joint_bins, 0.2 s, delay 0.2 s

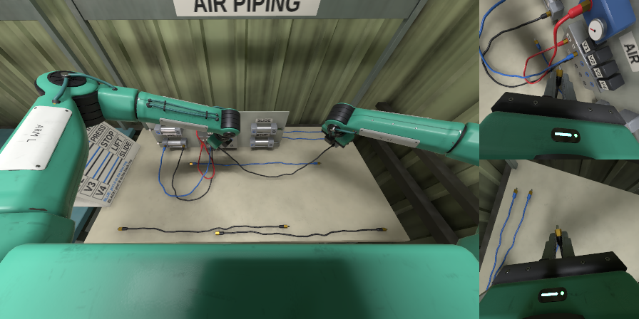R joints 87 58 -104 104 -124 85 -67, 610 -422 168, 25 -43 -87, -87 -50 0, 13. L joints 93 20 -111 102 64 -89 140, 604 107 170, 36 36 -86, 80 -60 8, 13. Torso joints 768. Base. Head 0 53. Camera 130 -3 690, 60 0 -80, 0 -100 0

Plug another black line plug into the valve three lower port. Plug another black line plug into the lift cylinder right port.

127 114 128 139 125 132 132 0 136 143 124 146 122 135 112 0 131 128 128 128 128 128
